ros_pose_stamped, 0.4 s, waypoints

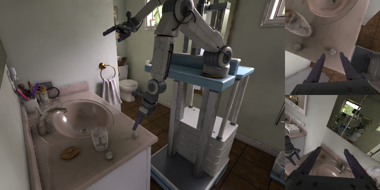R 630 -227 1373, 88 38 -30, 47 -82 33, 80. L 667 17 957, 17 -36 -92, -91 -42 0, 49. Camera 1033 484 1382, -60 -69 -40, -76 65 0
right_pose: {position: {x: 0.6303, y: -0.2269, z: 1.3727}, orientation: {x: -0.748, y: -0.299, z: -0.593, w: 0.016}}
right_gripper: {position: 0.0800}
left_pose: {position: {x: 0.6668, y: 0.0172, z: 0.9573}, orientation: {x: 0.826, y: -0.525, z: 0.171, w: 0.108}}
left_gripper: {position: 0.0493}

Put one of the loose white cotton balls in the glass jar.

right_pose: {position: {x: 0.6302, y: -0.2268, z: 1.3728}, orientation: {x: -0.748, y: -0.299, z: -0.593, w: 0.016}}
left_pose: {position: {x: 0.6715, y: 0.0066, z: 0.8962}, orientation: {x: 0.826, y: -0.525, z: 0.172, w: 0.108}}
